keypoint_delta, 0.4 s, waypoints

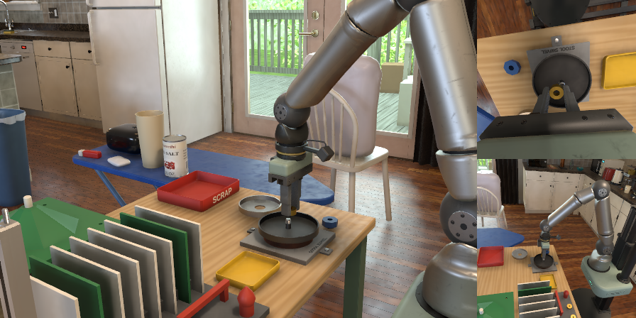R 106 454 1016, 0 100 1, -60 0 -80, 27. Base. Camera 533, -1 32 95, 100 2 0

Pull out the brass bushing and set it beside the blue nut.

R532512575491500470510499527 B500500500
